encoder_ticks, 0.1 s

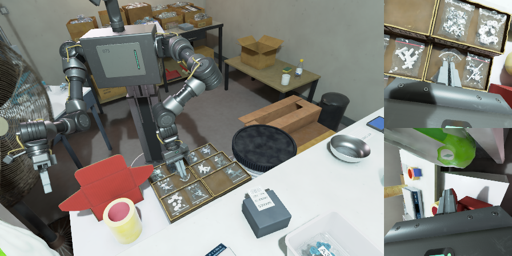R joints 48 -6 13 80 -51 -86 -89, 748 -176 1020, 63 19 -75, -52 -61 -60, 0. L joints 91 27 -118 98 -66 -32 8, 599 278 875, 43 22 -88, 46 -89 0, 4. Torso joints 773. Base. Camera 1217 359 1618, -78 -3 -62, 3 100 -8
2590,1974,2194,2953,1466,1068,1035,0,3078,2360,700,3158,1300,1686,2138,4,773,0,0,2048

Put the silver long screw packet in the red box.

2591,1974,2196,2953,1465,1067,1035,0,3133,2361,718,3237,1244,1712,2194,0,773,0,0,2048
